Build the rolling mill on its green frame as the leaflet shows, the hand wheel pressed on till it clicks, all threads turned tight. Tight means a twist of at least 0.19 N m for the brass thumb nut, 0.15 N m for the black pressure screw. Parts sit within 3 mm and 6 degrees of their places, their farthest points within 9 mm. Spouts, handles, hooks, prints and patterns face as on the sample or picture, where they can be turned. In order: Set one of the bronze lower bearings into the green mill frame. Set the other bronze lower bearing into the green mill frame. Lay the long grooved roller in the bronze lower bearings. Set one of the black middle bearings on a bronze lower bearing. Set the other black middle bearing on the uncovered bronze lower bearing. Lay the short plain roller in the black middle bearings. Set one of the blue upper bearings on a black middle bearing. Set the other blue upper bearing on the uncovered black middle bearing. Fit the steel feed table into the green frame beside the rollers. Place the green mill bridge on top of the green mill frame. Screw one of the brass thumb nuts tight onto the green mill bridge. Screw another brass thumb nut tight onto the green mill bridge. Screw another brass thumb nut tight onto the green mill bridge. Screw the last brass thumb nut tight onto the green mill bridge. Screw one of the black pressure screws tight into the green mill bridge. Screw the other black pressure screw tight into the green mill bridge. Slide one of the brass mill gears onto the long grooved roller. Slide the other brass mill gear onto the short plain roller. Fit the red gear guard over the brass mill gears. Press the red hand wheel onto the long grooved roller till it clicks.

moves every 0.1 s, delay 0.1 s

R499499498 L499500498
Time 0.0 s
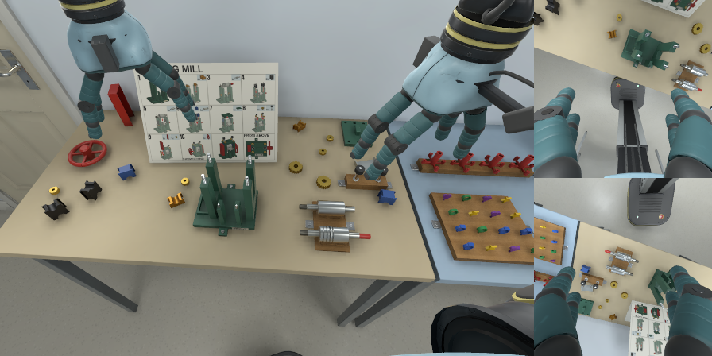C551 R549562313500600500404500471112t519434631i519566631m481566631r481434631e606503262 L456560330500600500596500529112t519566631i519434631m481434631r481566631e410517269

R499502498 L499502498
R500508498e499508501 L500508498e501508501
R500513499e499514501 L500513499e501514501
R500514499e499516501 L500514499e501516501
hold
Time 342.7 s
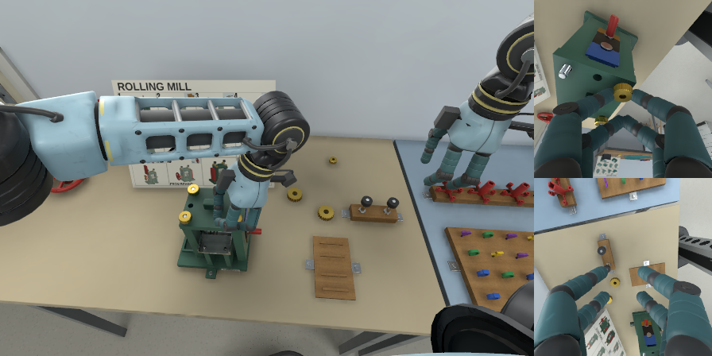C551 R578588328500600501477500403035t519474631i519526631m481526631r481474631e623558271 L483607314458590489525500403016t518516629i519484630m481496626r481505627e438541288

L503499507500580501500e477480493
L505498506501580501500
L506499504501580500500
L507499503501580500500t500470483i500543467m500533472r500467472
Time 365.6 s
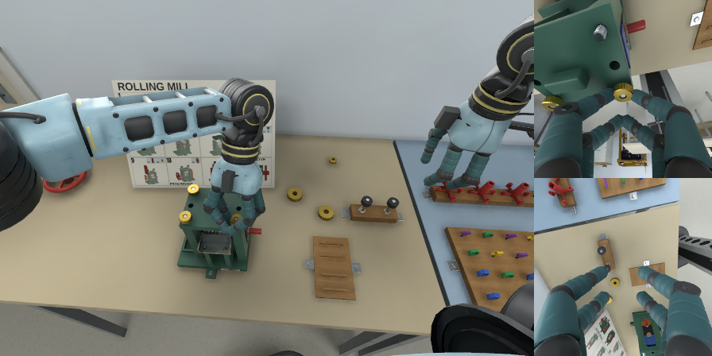C551 R578588328500600501477501403035t519474631i519526631m481526631r481474631e623558271 L485608311485590459594500466016t518516629i519484630m481496628r481505627e434544288

L498499502501532500500
L499499502501532500500
L499499503500532500500
L499499503500532500500
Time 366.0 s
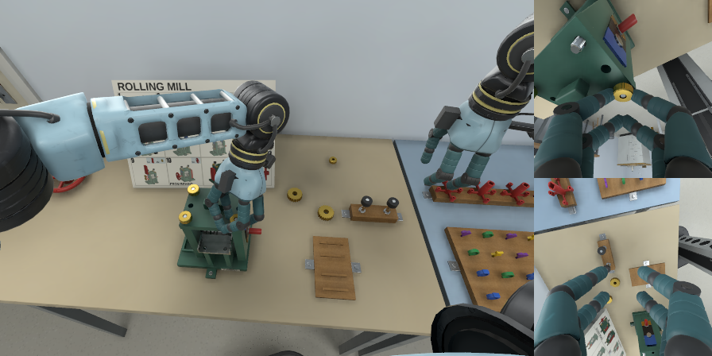C551 R578588328499600501477501403035t519474631i519526631m481526631r481474631e623558271 L484608312472590466577500437016t518516629i519484630m481496628r481505627e437544288

L499499503501532500500
L500499503501532500500
L500499503501532500500
L500499503501532500500
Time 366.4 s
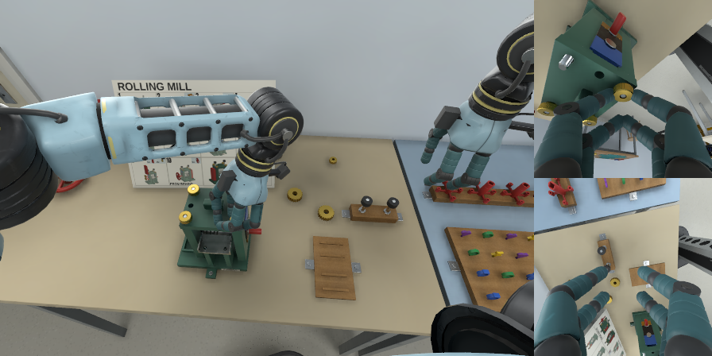C551 R578588328500600501477501403035t519474631i519526631m481526631r481474631e623558271 L483608313462590478551500414016t518516629i519484630m481496628r481505627e439542288

L501499503501533500500
L501499503500533500500
L501498503500532500500t500469482i500547459
L501498503500532500500
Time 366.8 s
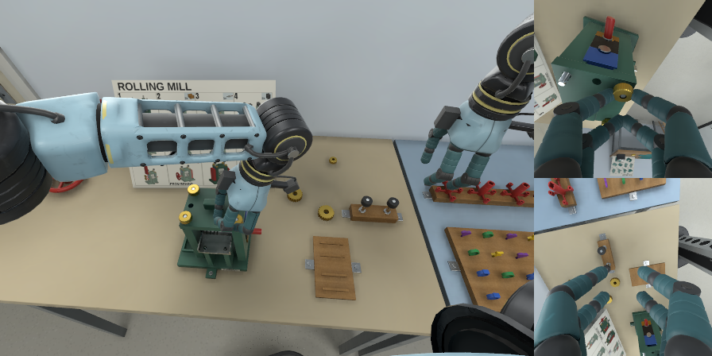C551 R578588328500600501477501403035t519474631i519526631m481526631r481474631e624558271 L483608314457590492519500402016t518516629i519484630m481496628r481505627e439540288

L502499502501532500500
L502499502501532500500
L502499502501527500500
L502498501501520500500
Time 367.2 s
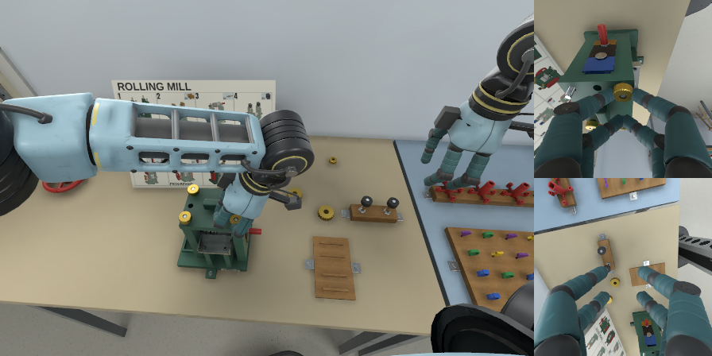C551 R578588328499600501477500403035t519474631i519526631m481526631r481474631e623558271 L483608315457590507485500401016t519516629i519484630m481496628r481505627e437538287

L500500499500498500500
hold
hold
hold
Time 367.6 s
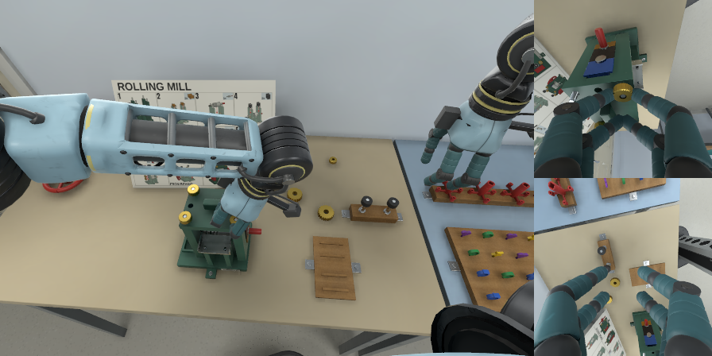C551 R578588328499600501477500403035t519474631i519526631m481526631r481474631e623558271 L483608315457590510477500403016t519516629i519484630m481496628r481505627e436538287

hold
Lt500474487i500541470m500533474r500467474
Lt500490496i500519492m500514492r500486492
Lt500501500i500499500m500499500r500501500
Lt500503500i500497500m500497500r500503500
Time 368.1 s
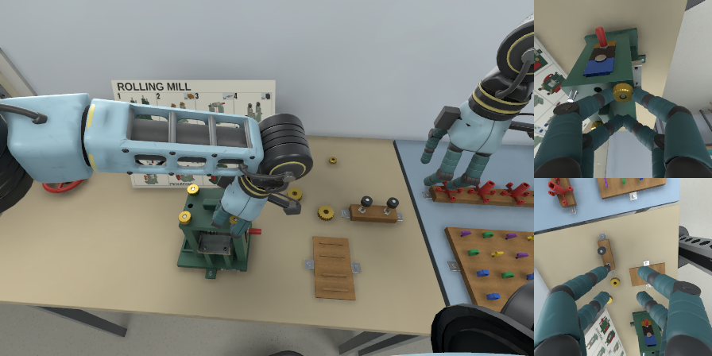C551 R578588328499600501477500403035t519474631i519526631m481526631r481474631e623558271 L483608315457590509480500402017t520517629i519483631m481495628r481505628e436538287

Lt500504500i500495500m500496500r500504500
L499499499t499509501i500493500m500486502r500513502
Lt499509501m500485502r500515502
Lt499504501m500487502r500513502
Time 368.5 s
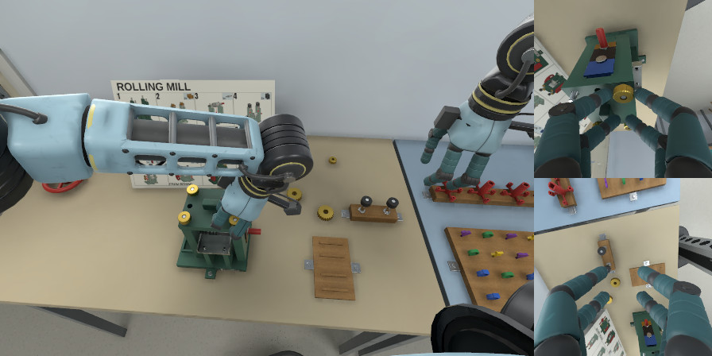C551 R578589328499600501477500403035t519474631i519526631m481526631r481474631e623558271 L483608315457590509479500402030t519524630i519477631m481486629r481513629e436538287

Lt500499500i500499500m500492501r500508501
Lt500498501m500492502
L499500499m500491502r500503501
Lm500490502
Lm500489502
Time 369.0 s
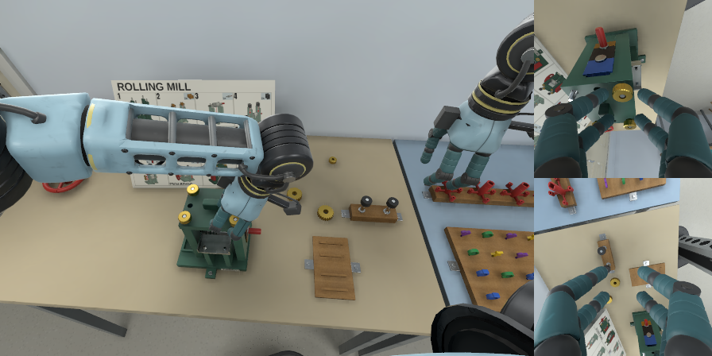C551 R578588328499600501477501403035t519474631i519526631m481526631r481474631e623558271 L483608315457590509479500402034t519525631i519475631m481481630r481524631e436538287

Lm500488502
Lm500487502
Lm500487502
Lm500486502
Lm500485503
Lm500484503
L499500501500499500500m500483503
L499498500501489500500
L500496500501476499500m500482502
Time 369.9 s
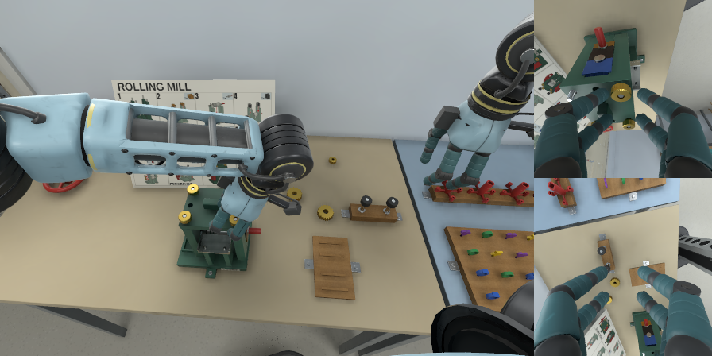C551 R578588328499600501477501403035t519474631i519526631m481526631r481474631e623558272 L483608315457590509480500402034t519525631i519475631m481479630r481525631e436538287

L499498499501466499500m500482502
L500502497500463499500
L500503495500471500500m500505500
Lm500510499
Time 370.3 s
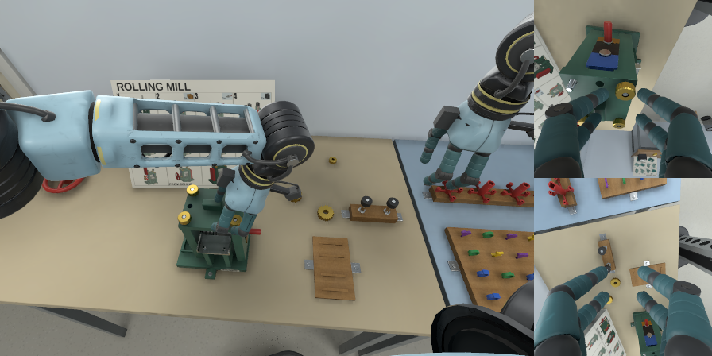C551 R578589328499600500477500403035t518474631i519526631m481526631r481474631e623558271 L483607315457590496510501400034t519525631i519475631m481462632r481525631e438539287

Lm500514499
Lm500515499
Lm500514498
Lm500513498
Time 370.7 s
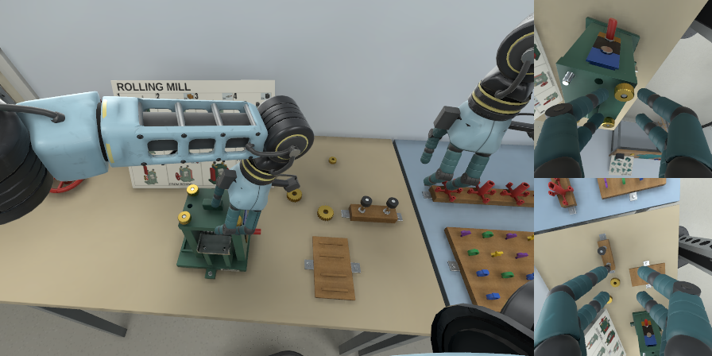C551 R578589328499600501477501403035t519474631i519526631m481526631r481474631e623558271 L483608314457590491524502403034t519525631i519475631m481468632r481525631e439540288

Lm500503499
Lm500498500
Lt500494500i500504500m500503501r500495500
Lt500488500i500512500m500510501r500488500
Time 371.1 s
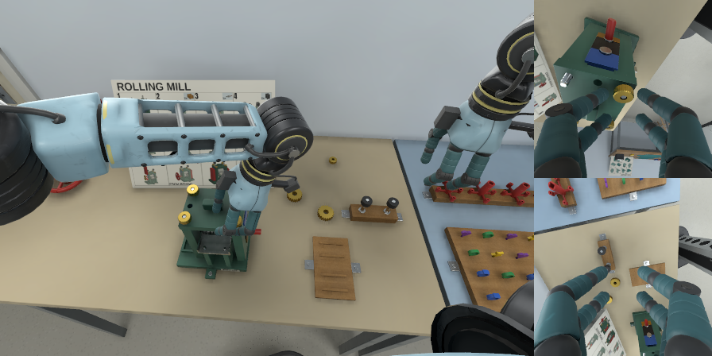C551 R578588328499600501477500403035t519474631i519526631m481526631r481474631e623558271 L483608314457590490524501403034t519525631i519475631m481477630r481525631e439541287

L498499499
Lt500499499i500505500m500505500r500495500
Lt500492497i500508497m500507497r500493497
L498500499t500479490i500528486m500525487r500475487
